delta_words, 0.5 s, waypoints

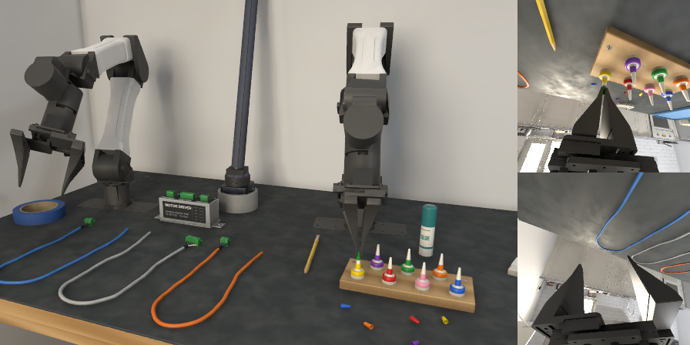R -423 244 847, -12 80 -59, 94 29 20, 75. L 162 307 680, -9 87 -48, 98 -1 -20, 5. Camera 1169, 0 25 97, 100 0 0

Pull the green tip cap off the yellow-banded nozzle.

L up 10 tipaway 0 close 5
